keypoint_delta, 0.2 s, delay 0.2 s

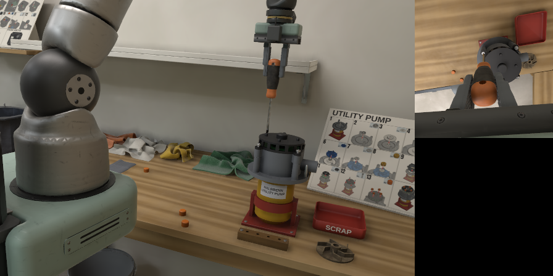R 178 52 931, 1 100 0, 90 -1 -43, 31. Base. Camera 448, 2 25 97, 100 -7 0

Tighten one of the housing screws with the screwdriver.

R499500499509500460489500545 B500500500
